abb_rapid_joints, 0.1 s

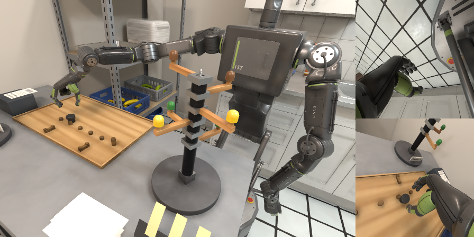R joints 62 54 -50 55 46 -62 37, 607 -569 950, 2 -1 -100, 79 -61 2, 50, tips 15 14 124, 24 79 125, 7 80 125, -10 40 66, -22 39 60. L joints 22 21 -119 43 68 -42 68, 43 283 462, -87 5 -49, -47 -40 79, 50, tips 15 -14 125, 21 -79 126, 4 -80 125, -12 -80 122, -28 -82 109. Torso joints 457. Base. Camera 885 217 1327, -70 -50 -51, -62 78 7
T_ROB_R: MoveAbsJ [61.6,54.2,-49.6,55.2,45.8,-61.9,36.8], vmax, fine, tool0;
T_ROB_R: g_MoveTo 49.8;
T_ROB_R: Set_thumb [15.0,14.5,124.0];
T_ROB_R: Set_index [23.5,79.1,125.2];
T_ROB_R: Set_middle [6.5,79.5,124.7];
T_ROB_R: Set_ring [-9.9,40.3,66.0];
T_ROB_R: Set_little [-21.6,39.4,59.7];
T_ROB_L: MoveAbsJ [21.8,21.1,-119.1,43.3,68.0,-42.2,68.0], vmax, fine, tool0;
T_ROB_L: g_MoveTo 49.9;
T_ROB_L: Set_thumb [15.0,-14.5,124.6];
T_ROB_L: Set_index [21.0,-79.2,125.6];
T_ROB_L: Set_middle [4.0,-79.6,125.3];
T_ROB_L: Set_ring [-12.4,-79.6,121.7];
T_ROB_L: Set_little [-27.6,-82.1,109.5];
Set_torso [457.1];
Set_base [0.0,0.0,0.0];

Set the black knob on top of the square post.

T_ROB_R: MoveAbsJ [61.1,53.4,-49.9,53.5,44.5,-60.7,37.2], vmax, fine, tool0;
T_ROB_R: g_MoveTo 50.2;
T_ROB_R: Set_thumb [15.1,14.2,124.0];
T_ROB_R: Set_index [23.5,79.1,125.0];
T_ROB_R: Set_middle [6.5,79.7,124.8];
T_ROB_R: Set_little [-21.1,39.4,59.5];
T_ROB_L: g_MoveTo 49.7;
T_ROB_L: Set_thumb [15.5,-13.9,124.2];
T_ROB_L: Set_index [21.0,-79.3,125.6];
T_ROB_L: Set_middle [4.1,-78.9,125.4];
T_ROB_L: Set_ring [-12.4,-79.5,121.7];
T_ROB_L: Set_little [-27.5,-82.0,109.5];
